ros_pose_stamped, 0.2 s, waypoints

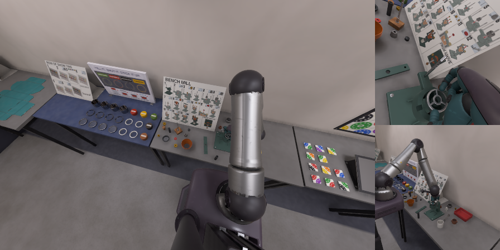R 455 0 935, -2 2 -100, 70 72 1, 24, tips 16 20 106, 16 74 108, 6 45 65, -10 41 58, -22 41 52. Base. Camera 8 172 1716, 50 14 -85, 26 -97 0
pose: {position: {x: 0.4554, y: 0.0004, z: 0.9346}, orientation: {x: -0.377, y: -0.926, z: -0.009, w: 0.012}}
gripper: {position: 0.0239}
thumb: {thumb_x: 0.0162, thumb_y: 0.0203, thumb_z: 0.1062}
index: {index_x: 0.0164, index_y: 0.0736, index_z: 0.1075}
middle: {middle_x: 0.0061, middle_y: 0.0448, middle_z: 0.0647}
ring: {ring_x: -0.0096, ring_y: 0.0415, ring_z: 0.0577}
little: {little_x: -0.0218, little_y: 0.0412, little_z: 0.0524}
base: {forward: 0.0000, left: 0.0000, turn_left: 0.000}

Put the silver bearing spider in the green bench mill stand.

pose: {position: {x: 0.4538, y: 0.0001, z: 0.9332}, orientation: {x: -0.372, y: -0.926, z: -0.036, w: 0.061}}
gripper: {position: 0.0088}
thumb: {thumb_x: 0.0162, thumb_y: 0.0235, thumb_z: 0.1052}
index: {index_x: 0.0165, index_y: 0.0694, index_z: 0.1063}
middle: {middle_x: 0.0061, middle_y: 0.0449, middle_z: 0.0647}
ring: {ring_x: -0.0097, ring_y: 0.0412, ring_z: 0.0578}
little: {little_x: -0.0213, little_y: 0.0404, little_z: 0.0522}
